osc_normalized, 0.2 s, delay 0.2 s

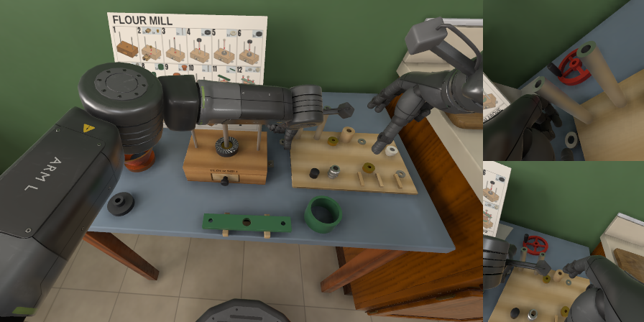R 458 -225 1002, 7 25 -96, 97 -26 0, 96, tips 16 -12 123, 24 105 124, 6 105 125, -10 40 65, -22 39 59. L 591 -84 817, -1 4 -100, -99 -14 0, 20, tips 16 -23 107, 17 -71 108, 6 -44 74, -10 -40 66, -22 -39 60. Base. Head 4 45. Camera 133 3 1292, 61 5 -79, 6 -100 -1

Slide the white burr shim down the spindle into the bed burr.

[0.000, 0.000, 0.000, 0.000, 0.000, 0.000, -1.00, 0.000, 0.000, 0.000, 0.000, 0.000, 0.000, 0.000, 0.000, 0.000, 0.000, 0.000, 0.000, 0.000, 0.000, 0.000, -0.001, 0.000, -0.026, 0.000, 0.000, 0.000, 0.59, 0.000, 0.000, 0.000, 0.000, 0.000, 0.000, 0.000, 0.000, 0.000, 0.000, 0.000, 0.000, 0.000, 0.000, 0.000, 0.000, 0.000, 0.000, 0.000, 0.000]
